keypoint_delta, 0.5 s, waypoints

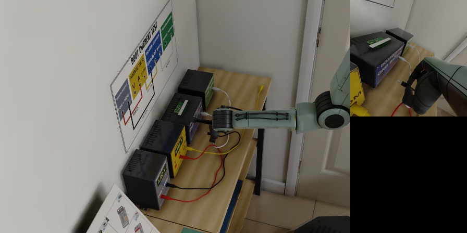R 35 1346 1268, -21 97 7, 32 0 95, 0, tips 22 43 128, 25 66 131, 8 54 76, -14 51 68. Base. Camera 1389, -6 70 72, 100 8 0

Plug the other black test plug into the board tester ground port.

R458504514510502494514502502t504523487i505478485m500500500r500500500 B500500500
